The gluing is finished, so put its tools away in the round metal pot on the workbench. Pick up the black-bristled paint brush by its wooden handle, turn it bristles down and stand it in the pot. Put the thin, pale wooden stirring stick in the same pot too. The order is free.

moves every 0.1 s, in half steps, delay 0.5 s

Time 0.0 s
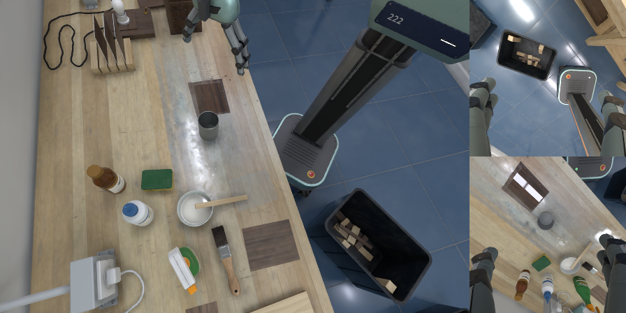C568 R496598352500600500587500450126t500425646i512574647m488574647e526505418 L668601269500600500413500550126t500575645i512426647m488426647e720506317

R501498503 L501498503
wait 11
R500500500497498501500
R498500499496498500500
R496500500494496499500
R494498499492496498500
R493500496489496499500
R493500496488494501500
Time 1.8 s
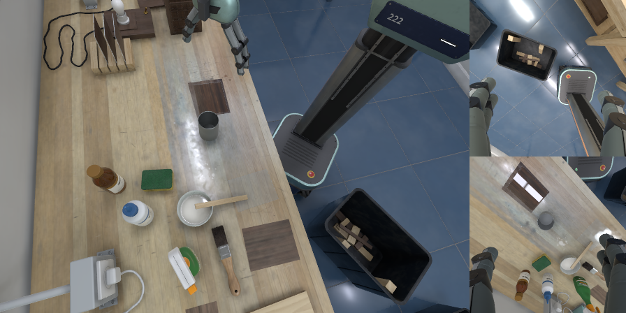C568 R496598352500600500587500450126t500425646i512574647m488574647e526505418 L667601269500600500413500550126t500575645i512426647m488426647e719505317

R491502495488492501500
R490502493487492500500
R489502492485492499500
R489500492482492500500
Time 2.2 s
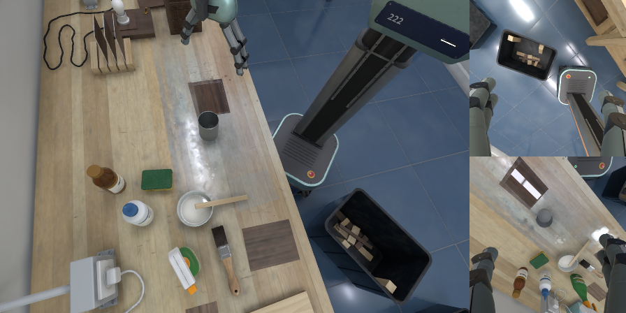C568 R495598351501600495588497453126t500425646i512574647m488574647e524507421 L667601269500600500413500550126t500575645i512426647m488426647e720506317

R488502489479492500500
R488502489479490500500
R489502487477488501500
R487500486477488501500
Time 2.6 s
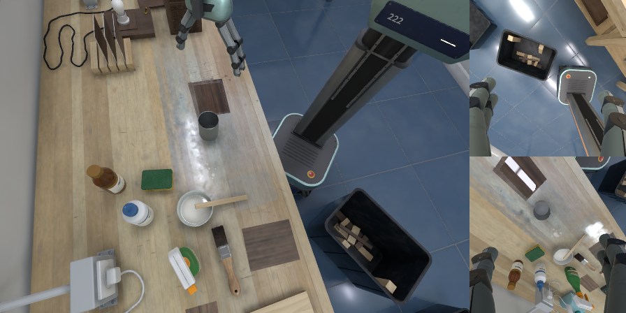C568 R493599349502599486590492458126t500425646i512574647m488574647e521511426 L667601269500600500413500550126t500575645i512426647m488426647e720506317

R486500484476490503500
R485500481473490504500
R488500480470488505500
R486498479469488506500
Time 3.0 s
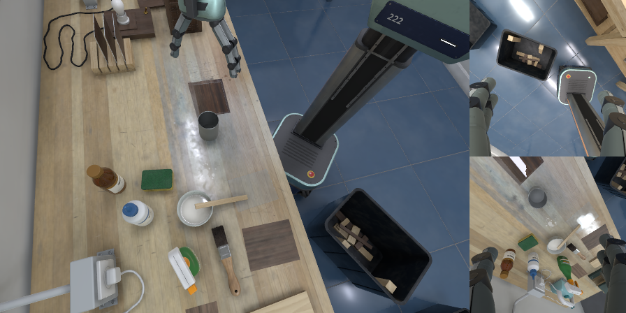C568 R490599346503596472593487466126t500425646i512574647m488574647e516518434 L667601269500600500413500550126t500575645i512426647m488426647e720506317

R487496477469490506500
R488494476469490508500
R489494474468490510500
R489494474466492509500
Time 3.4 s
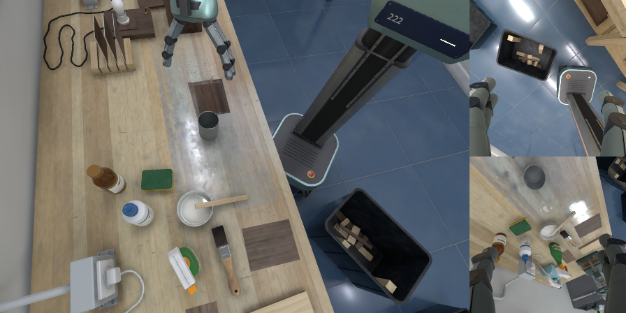C568 R487600341505589454596483477126t500425646i512574647m488574647e512528441 L667601269500600500413500550126t500575645i512426647m488426647e720506317

R490492472465492511500
R493488471464492513500
R493486471463494514500
R494484469461496513500
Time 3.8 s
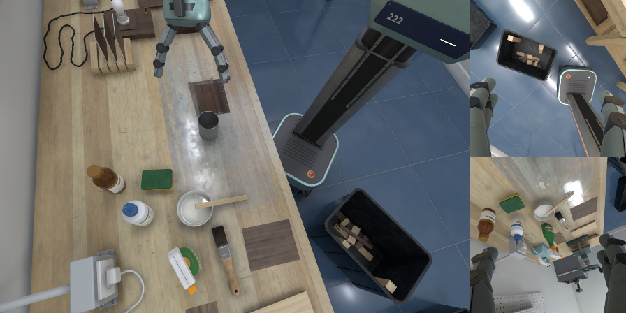C568 R484599335505576436598484489126t500425646i512574647m488574647e509542447 L667601269500600500413500550126t500575645i512426647m488426647e720506317

R496480469461500513500
R497476467460502511500
R500470466457504504500
R497460467452508497500
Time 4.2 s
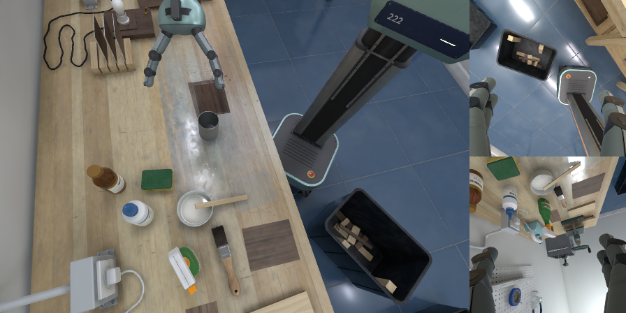C568 R481597328504558418600491498126t500425646i512574647m488574647e507559451 L667601269500600500413500550126t500575645i512426647m488426647e719506317

R494448469447514481500
R485440476442520460500
R475442487444522443500
R464456499453520435500
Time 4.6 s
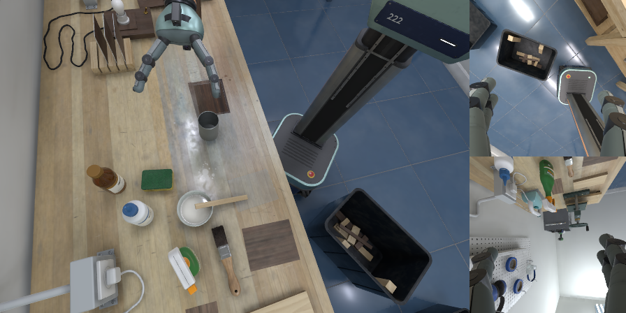C568 R480592321500532405600499500126t500425646i512574647m488574647e508579450 L667601269500600500413500550126t500575645i512426647m488426647e719506317

R458472507459518431500
R453490512462516430500
R452504513468514429500
R453518512472512429500
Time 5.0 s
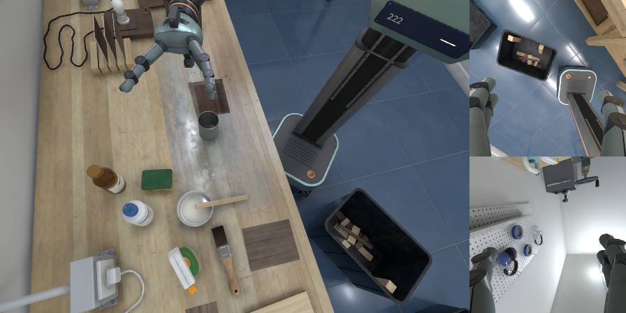C568 R476580314490494401597477492126t500425646i512574647m488574647e512596445 L667601269500600500413500550126t500575645i512426647m488426647e719505317

R457532509476512426500
R465544506479512428500
R470554505480510426500
R479562500484506428500
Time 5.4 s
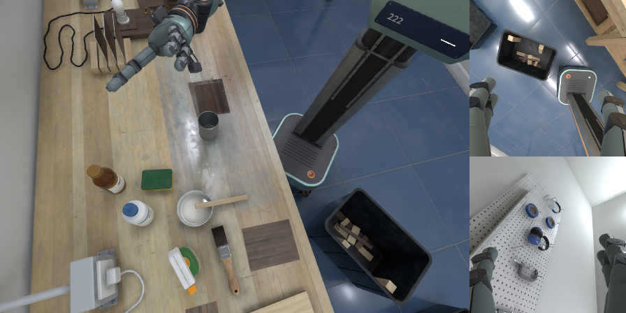C568 R467575315469476408572431494126t500425646i512574647m488574647e515605441 L667601269500600500413500550126t500575645i512426647m488426647e719505317

R489570494487506425500
R501572489491504427500
R514572482494502429500
R525568475499498434500
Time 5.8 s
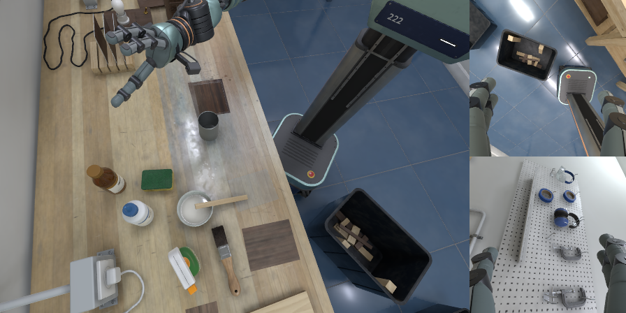C568 R457583316450483415526404504126t500425646i512574647m488574647e518611437 L667601269500600500413500550126t500575645i512426647m488426647e719505317

R534558466507494440500
R541538456514490451500
R542510450520484470500
R540486451524478488500
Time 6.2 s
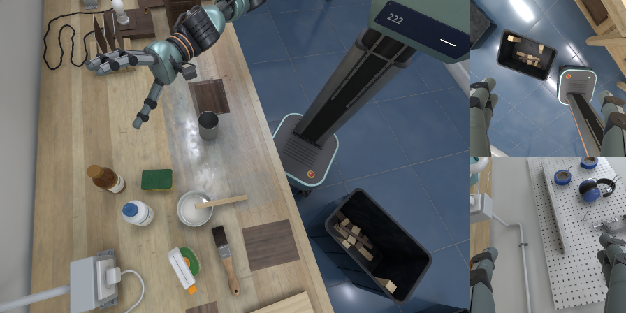C568 R455599314443505418472405513126t500425646i512574647m488574647e521617432 L667601269500600500413500550126t500575645i512426647m488426647e719505317

R537470452525476500500
R532462456523478503500
R531458455520478501500
R531464453515484497500
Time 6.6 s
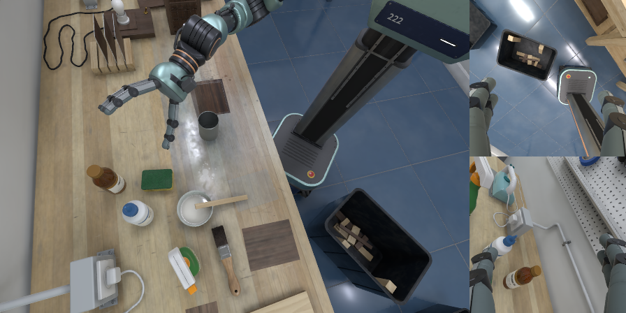C568 R462611306454531417437423506126t500425646i512574647m488574647e523621419 L667601269500600500413500550126t500575645i512426647m488426647e719505317

R536472449514490487500
R542482441510498476500
R549494438507508465500
R554504436505516460500
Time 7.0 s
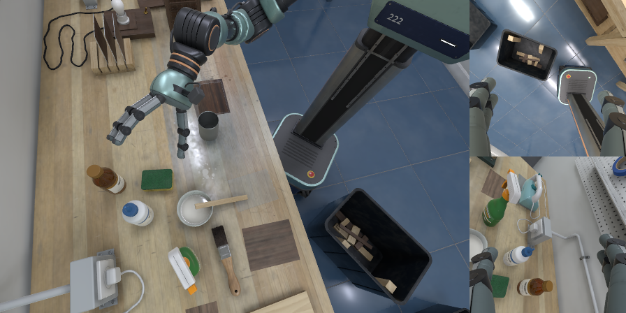C568 R470605295469547417437425481126t500425646i512574647m488574647e522618401 L667601269500600500413500550126t500575645i512426647m488426647e720505317

R554510440505520457500
R551512446505520460500
R551514450504520462500
R551514455504520466500
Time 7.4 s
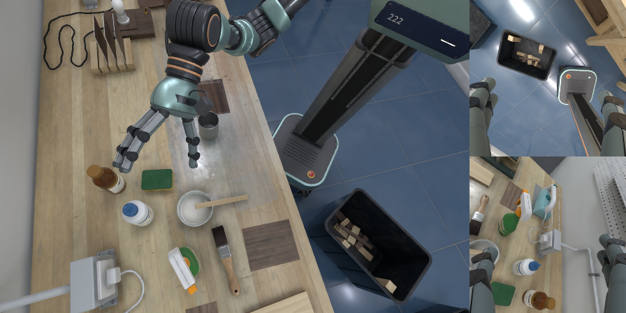C568 R478601283480557420429435471126t500425646i512574647m488574647e527613382 L667601269500600500413500550126t500575645i512426647m488426647e720506317

R547512462505520469500
R548510464506518472500
R546508468506518476500
R547508471507516479500
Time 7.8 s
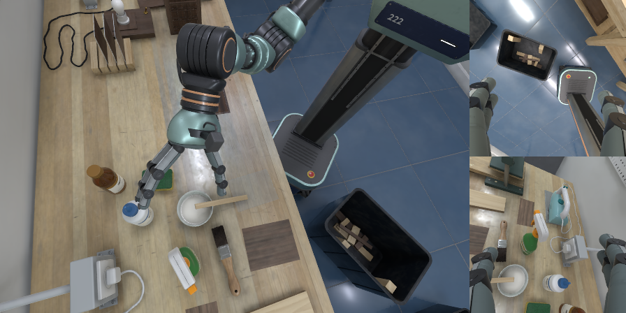C568 R490604270488565425410461481126t500425646i512574647m488574647e535609368 L668601269500600500413500550126t500575645i512426647m488426647e720506317

R543504475506514480500
R540504480505512482500
R537502481504512484500 L501498503
R533502484505510487500
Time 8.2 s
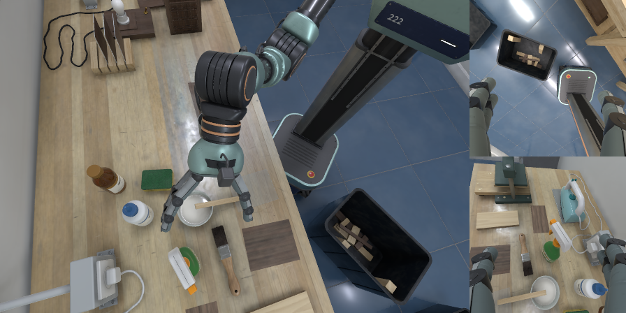C568 R500607261493570429402483493126t500425646i512574647m488574647e541606361 L668601269500600500413500550126t500575645i512426647m488426647e720506317

R530502486504508488500
R526502489503508490500
R520500492502506492500
R518498496503504495500
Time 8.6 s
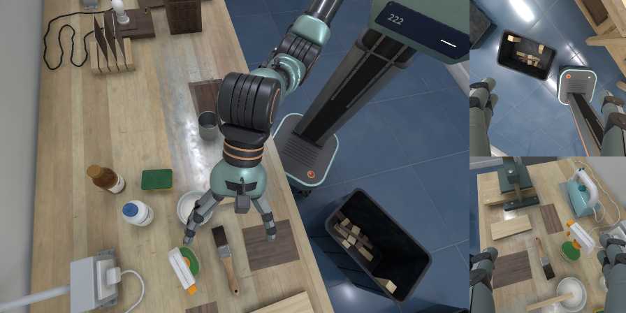C568 R508608256496573432400496502126t500425646i512574647m488574647e545604357 L668601269500600500413500550126t500575645i512426647m488426647e720506317

R513498498502504496500
R507498499
hold
hold
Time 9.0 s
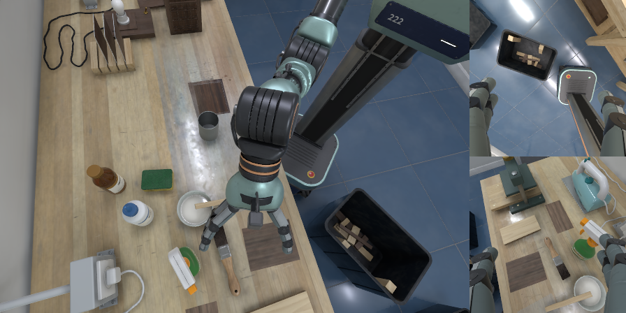C568 R515609252498576435401505510126t500425646i512574647m488574647e550601353 L668601269500600500413500550126t500575645i512426647m488426647e720506317

hold
hold
R500498504
R501496507
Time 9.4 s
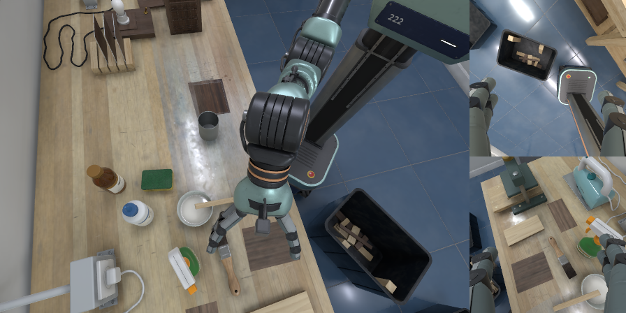C568 R518609251498577436401507512126t500425646i512574647m488574647e551601352 L668601269500600500413500550126t500575645i512426647m488426647e720506317

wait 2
Rt500501500i500499500m500499500
R500498500t500509500i500491500m500491500
R501498494t500512500i500488500m500488500
R505498487t500511500i500489500m500489500
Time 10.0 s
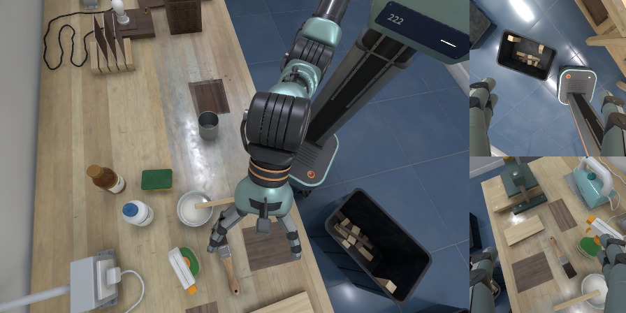C568 R518609251498577436401507512126t500425646i512574647m488574647e551601352 L668601269500600500413500550126t500575645i512426647m488426647e720506317

R507498483t500508499i500490499m500490499
R506496480499502497500t500507500i500489500m500489500
R505496482t500506500i500489500m500489500
R504498488500500500500t500506500i500488500m500488500
R501498494t500507500i500489497m500489497
R501498498t500507500i500489493m500489493
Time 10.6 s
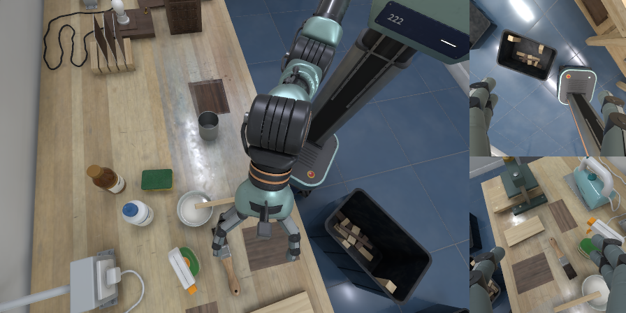C568 R519610249498577436401507512107t500437646i512561647m488561647e551599351 L668601269500600500413500550126t500575645i512426647m488426647e720506317

Rt500508500i500488487m500488487
Rt500509498i500488487m500488487
Rt500509494i500489490m500489490
Rt500509491i500491495m500491495
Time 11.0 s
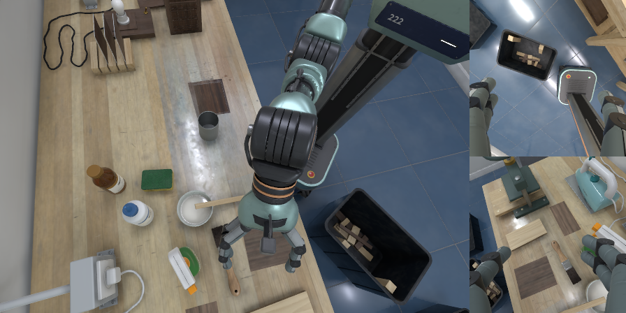C568 R520609245499577436401508512086t500445646i512548647m488548647e552595349 L668601269500600500413500550126t500575645i512426647m488426647e720506317

Rt500510488i500497498m500497498
Rt500511489i500497500m500497500
Rt500510492i500498500m500498500
Rt500508496
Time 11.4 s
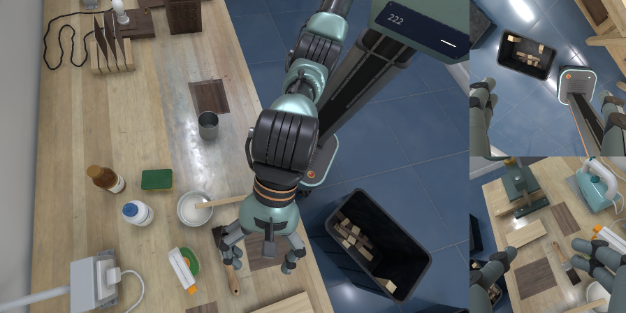C568 R520609245498577436401508512061t500454645i512532634m488532634e552595349 L668601269500600500413500550126t500575645i512426647m488426647e720506317

Rt500499503i500497499m500497499
R500504504t500495502i500499500m500499500e498502499 L500504504e495504497
R498514504t500502500e498512499 L500514504e495514497
R498526504e498524499 L501526503e495526497
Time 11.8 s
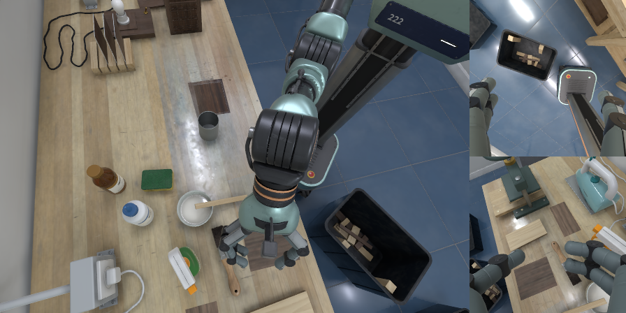C568 R520609245498577436401508512042t500467632i512527631m488527631e552595349 L668601269500600500413500550126t500575645i512426647m488426647e720506317

R499534502t500505498e498532499 L501534503e495536497
R501542503e500540500 L499542502e495540497
R501550503e500544500 L501550503e495544493
R500548504e500544500 L501548503e495544493
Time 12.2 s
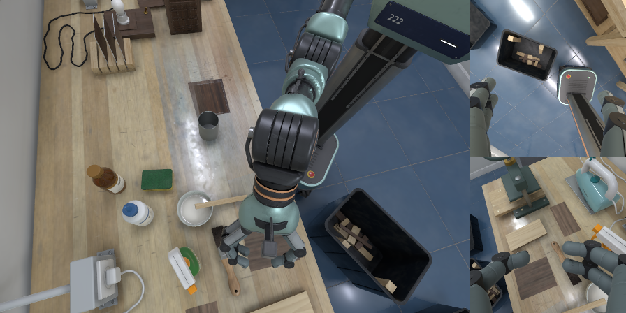C568 R520610245499577436401508512039t500468632i512524630m488524630e552597349 L668602269500600500413500550126t500575645i512426647m488426647e720507317

R500542504e498540499 L500542504e495542497
R500536504e498538499 L500538504e494538499
R500540504e498538499 L500540504e495540497
R500538504e498536499 L500538504e494538499
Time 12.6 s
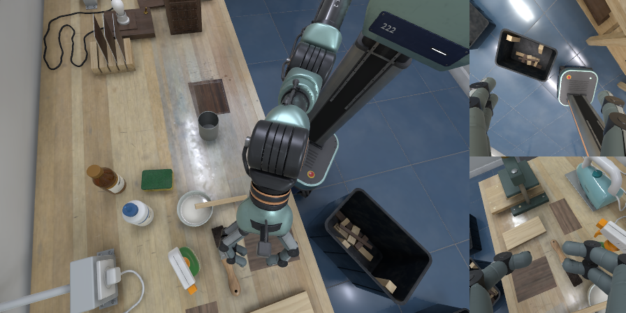C568 R520619245498577436401508512034t500473630i512525631m488525631e552605349 L668611269500600500413500550126t500575645i512426647m488426647e720516316

R499540502e498538499 L501538503e495540497
R499540502e498538499 L501540503e495540497
R500540504e498540499 L501540503e495540497
R500536504e498538499 L498536504e494538499
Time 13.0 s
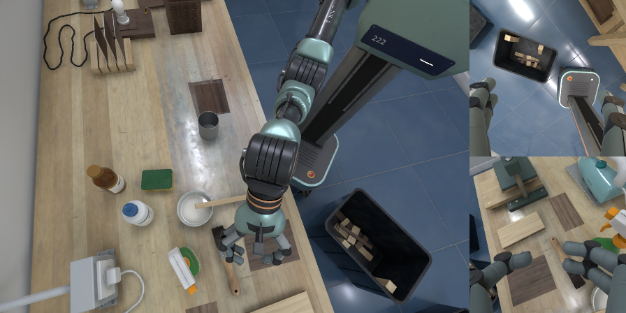C568 R520629245498577436401508512034t500473630i512525631m488525631e552615349 L668621269500600500413500550126t500575645i512426647m488426647e720525316

R500540504e498538499 L500538504e494540499
R499540502e498538499 L501540503e495540497
R501538503e498538499 L501540503e495540497
R501536503e498538499 L499538502e494538499
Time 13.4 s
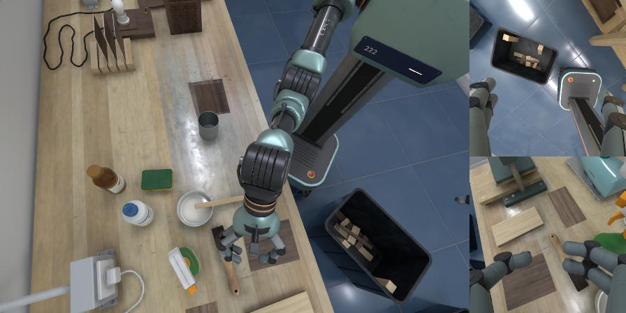C568 R520638245498577436401508512034t500473630i512525631m488525631e552623349 L668630269500600500413500550126t500575645i512426647m488426647e720534316

R501540503e498540499 L501540503e495540497
R498540504e498540499 L501540503e496542498
R499540502e498538499 L501540503e495540497
R501542503e498540499 L500540504e495540497
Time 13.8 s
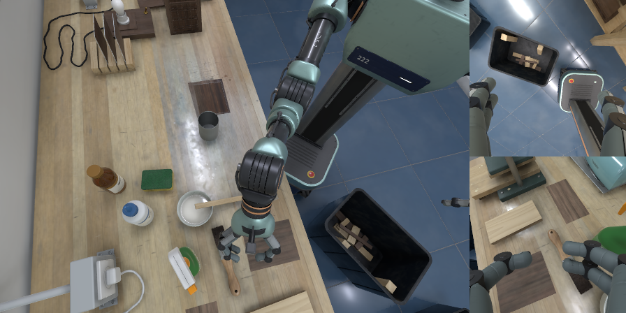C568 R520647245498577436401508512034t500473630i512525631m488525631e552632349 L668638269500600500413500550126t500575645i512426647m488426647e720543316

R501540503e500540500 L500538504e494540499
R500534504e498538499 L499536502e496538500
R500530504e496534498 L499530502e495536502
R499522502e497528496 L501522503e494530503
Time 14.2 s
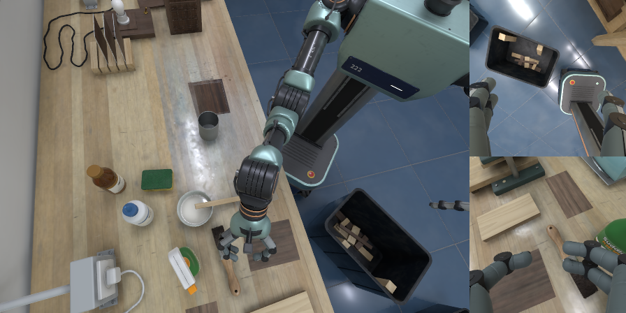C568 R520655245498577436401508512034t500473630i512525631m488525631e552641349 L668647269500600500413500550126t500575645i512426647m488426647e720552316

R499512502 L501512503e495518502
hold
hold
hold
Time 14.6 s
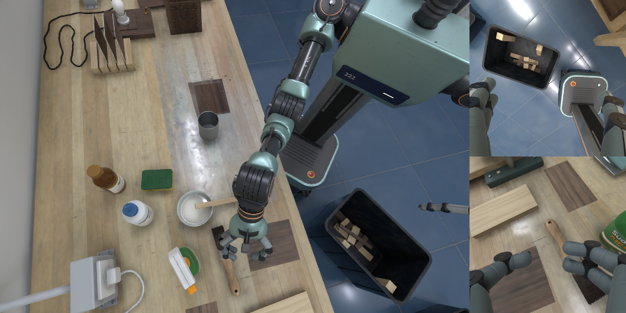C568 R520664245499577436401508512034t500473630i512525631m488525631e552650349 L668656269500600500413500550126t500575645i512426647m488426647e720561317

hold
R496510495
R493520487
R487532477499502502500
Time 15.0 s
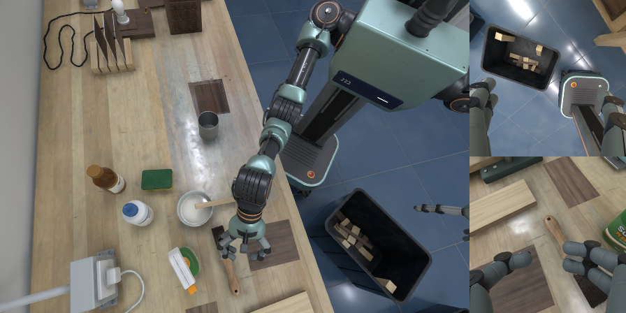C568 R520666245499577436401508512034t500473630i512525631m488525631e552652349 L668658269500600500413500550126t500575645i512426647m488426647e720563317

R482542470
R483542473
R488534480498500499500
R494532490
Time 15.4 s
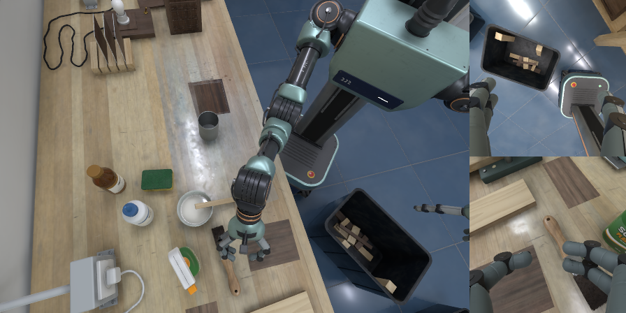C568 R519669243499577436401508512034t500473630i512525631m488525631e551651349 L668658269500600500413500550126t500575645i512426647m488426647e720563317

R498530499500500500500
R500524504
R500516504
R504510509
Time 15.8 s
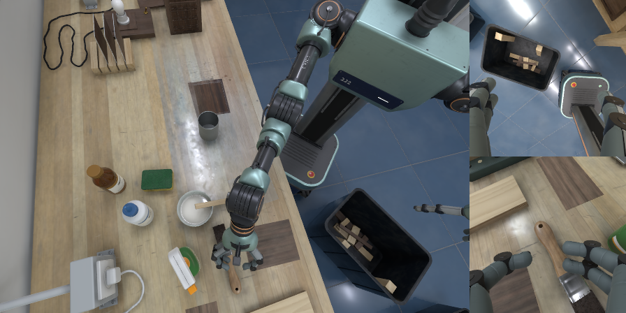C568 R516677237498577436401508513034t500473630i512525631m488525631e549643347 L668658269500600500413500550126t500575645i512426647m488426647e720563317

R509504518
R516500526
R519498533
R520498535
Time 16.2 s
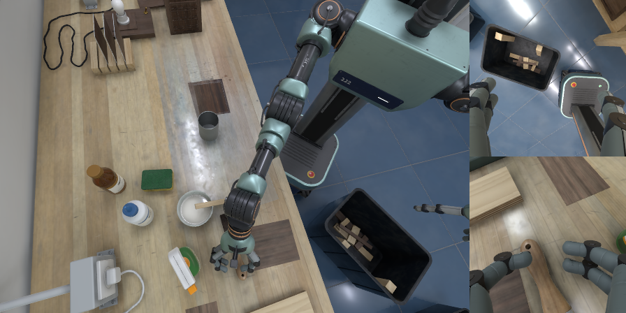C568 R515682236498577436401508513034t500473630i512525631m488525631e549643347 L668658269500600500413500550126t500575645i512426647m488426647e720563317

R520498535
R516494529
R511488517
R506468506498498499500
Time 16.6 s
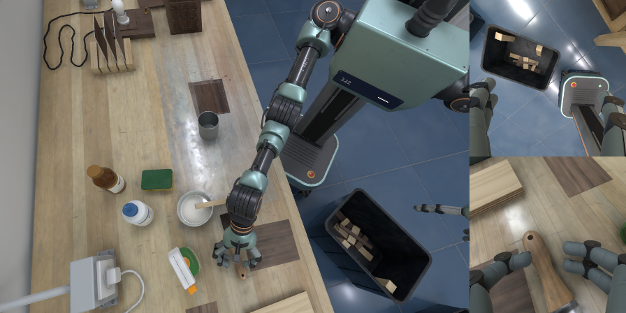C568 R518684241498577436401508513034t500473630i512525631m488525631e552654350 L668658269500600500413500550126t500575645i512426647m488426647e720563317

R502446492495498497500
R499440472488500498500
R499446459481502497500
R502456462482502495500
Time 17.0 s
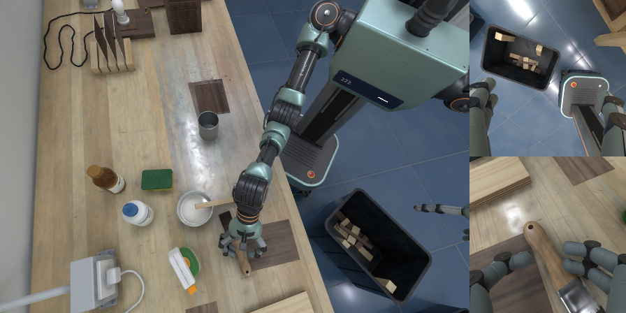C568 R521683246498577436401508513034t500473630i512525631m488525631e555662353 L668658269500600500413500550126t500575645i512426647m488426647e720563317

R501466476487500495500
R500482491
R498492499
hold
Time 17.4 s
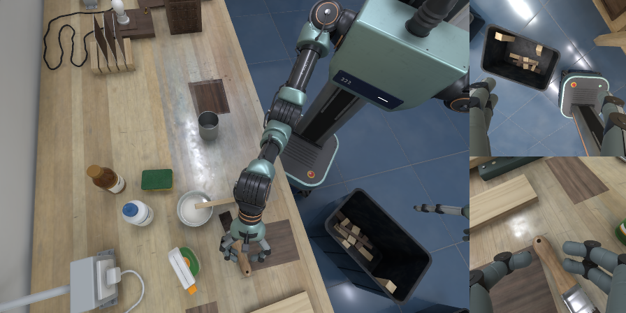C568 R522672240499571430401510512034t500473630i512525631m488525631e554656350 L668658269500600500413500550126t500575645i512426647m488426647e720563317

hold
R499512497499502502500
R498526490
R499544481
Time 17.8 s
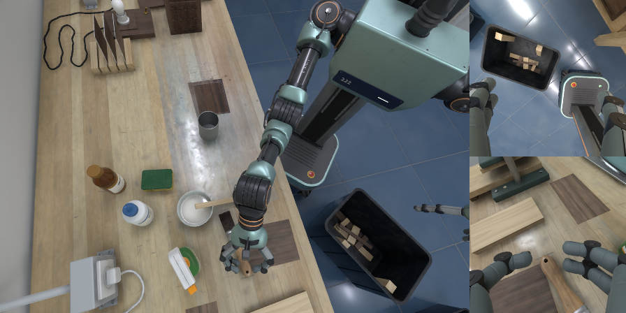C568 R522667237501567426401513511034t500473630i512525631m488525631e553653349 L668658269500600500413500550126t500575645i512426647m488426647e720563317

R498552478500498500500
R499554486
R498546495
R500532500
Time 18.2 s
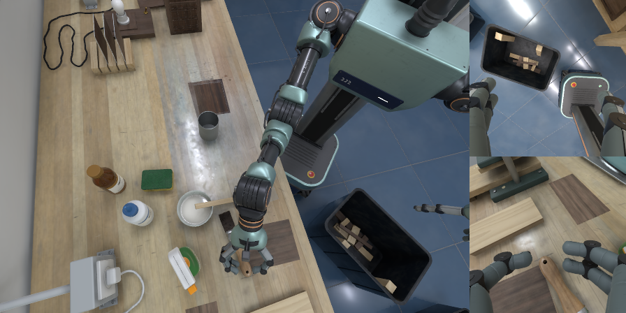C568 R522670235499567426401512512034t500473630i512525631m488525631e553653349 L668658269500600500413500550126t500575645i512426647m488426647e720563317

R501520503
R504510505500498500500
R509504505500496500500
R515500506498492499500
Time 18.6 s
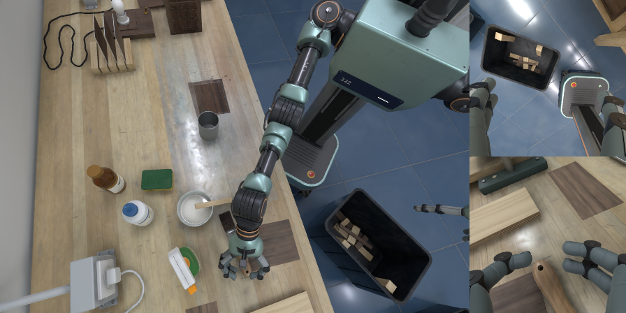C568 R521681231500567426401513511034t500473630i512525631m488525631e553650348 L668658269500600500413500550126t500575645i512426647m488426647e720563317

R519498508498490499500
R521498511500488500500
R526496511500486500500
R532498517501482498500
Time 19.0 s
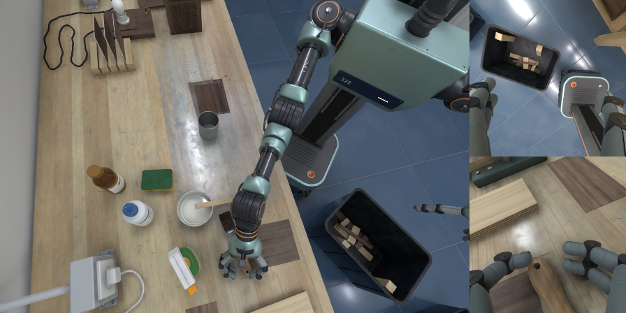C568 R522685231501567426401512510034t500473630i512525631m488525631e553651348 L668658269500600500413500550126t500575645i512426647m488426647e720563317

R534498520500480500500
R534498525500478500500
R536498530500478500500
R532498533500478500500
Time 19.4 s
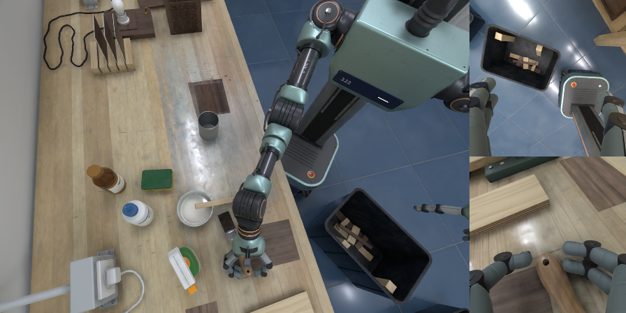C568 R527685233508567426401513501034t500473630i512525631m488525631e554654349 L668658269500600500413500550126t500575645i512426647m488426647e720563317

R530498534500478500500
R525498538500476500500
R521498541501478498500
R518498543501478498500
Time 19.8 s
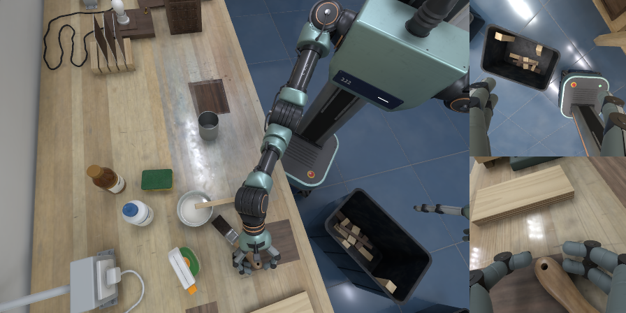C568 R535685237519567428402512486034t500473630i512525631m488525631e555660351 L668658269500600500413500550126t500575645i512426647m488426647e720563317

R515498544500478500500
R512498542498478499500
R506498540500480500500
R502498535500484500500
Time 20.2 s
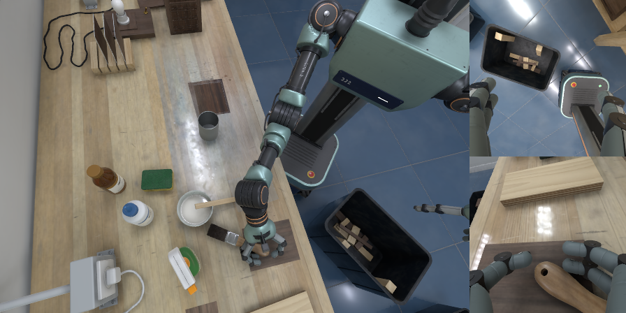C568 R541685245530567432405513470034t500473630i512525631m488525631e556665354 L668658269500600500413500550126t500575645i512426647m488426647e720563317

R501496528500486500500
R499490520500490500500
R498482512500494500500
R499474506501494503500
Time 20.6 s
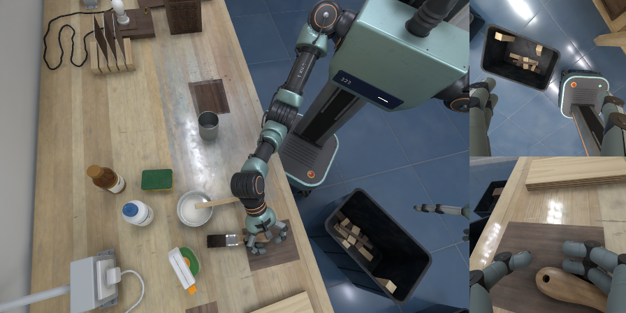C568 R544685253540567438411512456034t500473630i512525631m488525631e554669358 L668658269500600500413500550126t500575645i512426647m488426647e720563317

R496466503501490507500
R490470502501478519500
R482476504502466530500
R479484505504460536500
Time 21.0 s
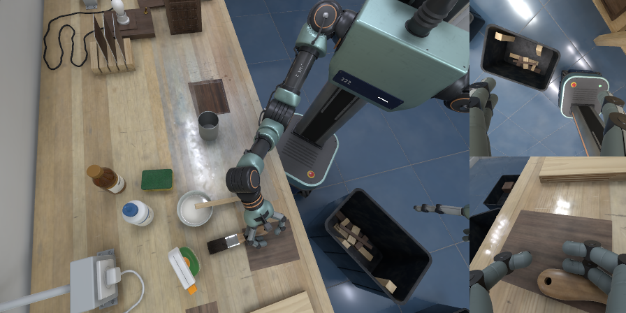C568 R544683258545567441415512449034t500473630i512525631m488525631e553669359 L668658269500600500413500550126t500575645i512426647m488426647e720563317

R480488503505460537500
R482488504505460537500
R482488504505460539500
R481488506504460536500
